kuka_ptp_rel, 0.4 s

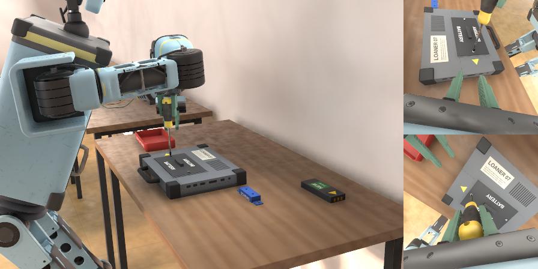R joints 118 -10 -86 89 -87 91 38, 360 150 202, 0 4 -100, 87 -49 -2, 33. L joints 40 66 -21 111 -65 80 -74, 383 277 119, -13 -75 -64, -99 17 0, 30. Torso joints 433. Base. Camera 173 -1448 584, 18 94 -28, 98 -20 -5

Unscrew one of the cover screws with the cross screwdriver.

R: PTP_REL {A1 -1.15, A2 -0.13, A3 1.04, A4 -0.96, A5 0.39, A6 1.20, A7 -48.87}
R: GRIP(0.2)
